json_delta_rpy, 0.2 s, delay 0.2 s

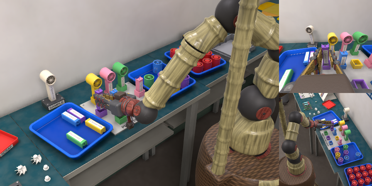R 421 434 907, 93 21 -30, 23 -97 1, 24. Base. Camera -565 781 1660, 72 -38 -58, -47 -88 -1

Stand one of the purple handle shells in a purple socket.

{"arm": {"position": {"x": 0.4, "y": -0.1, "z": -1.0}, "rotation": {"roll": 0.5, "pitch": 0.2, "yaw": 0.0}, "grip": 0.15}}
